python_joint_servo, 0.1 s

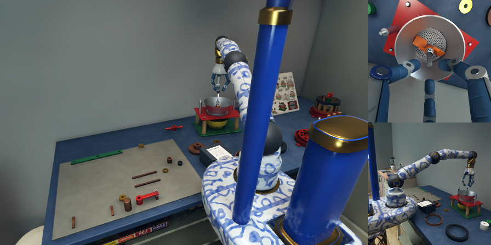R joints 9 53 -23 40 18 90 -104, 641 -181 254, -2 0 -100, 17 99 0, 34, tips 0 -25 147, 22 12 147, -22 12 147. Torso joints 591. Base. Camera -413 479 686, 82 -34 -47, -39 -92 0
arm.servo_j([0.164, 0.933, -0.399, 0.691, 0.312, 1.573, -1.812])
arm.gripper.move(0.034)
arm.move_thumb(0.000, -0.025, 0.147)
arm.move_index(0.022, 0.012, 0.147)
arm.move_middle(-0.022, 0.012, 0.147)
torso.move(0.591)
base.move(0.000, 0.000, 0.000)

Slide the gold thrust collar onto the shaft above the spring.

arm.servo_j([0.167, 0.933, -0.398, 0.681, 0.312, 1.585, -1.812])
arm.move_index(0.022, 0.013, 0.147)
arm.move_middle(-0.022, 0.013, 0.147)
